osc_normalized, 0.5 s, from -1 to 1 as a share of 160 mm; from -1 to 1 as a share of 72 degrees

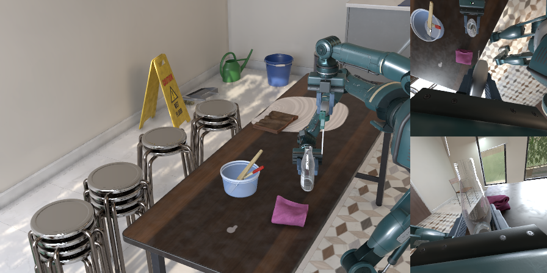R 349 -236 847, 39 92 -9, 92 -39 0, 48. L 353 -123 1141, -1 0 -100, -84 54 0, 26. Camera 1037 1210 1800, -19 -87 -45, -97 23 -5

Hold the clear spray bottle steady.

[-0.034, 0.574, 0.000, 0.003, -0.001, 0.099, 0.31, 0.000, 0.000, 0.000, 0.000, 0.000, 0.000, 1.00]
